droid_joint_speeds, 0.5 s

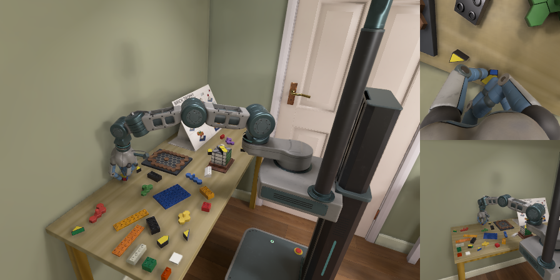R joints -8 -24 74 38 20 60 -54, 742 270 24, 19 -8 -98, 37 93 0, 21, tips 0 -20 157, -23 0 97, 0 21 158, 14 0 131. Torso joints 577. Base. Camera 29 944 701, 35 -81 -47, -91 -42 4

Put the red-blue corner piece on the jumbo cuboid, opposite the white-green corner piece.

[0.40, -0.52, -0.41, 0.43, 0.20, 0.07, 0.49, 0.96, 0.000, 0.000, 0.000, 0.000, 0.000, 0.000, 0.000, 0.000, 0.000, 0.000, 0.000, 0.000, -0.001, 0.000, 0.000, 0.000]
